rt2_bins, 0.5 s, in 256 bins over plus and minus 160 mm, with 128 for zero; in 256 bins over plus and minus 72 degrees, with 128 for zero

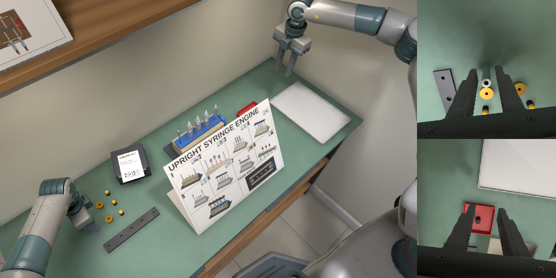R 719 -323 220, 0 0 -100, -98 -18 0, 38. L 584 527 40, -1 0 -100, 98 19 -1, 32. Base. Camera 138 333 977, 49 -27 -83, -49 -87 0

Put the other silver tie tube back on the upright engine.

0 128 128 128 128 128 128 179 127 128 127 128 127 128 240 128 128 128
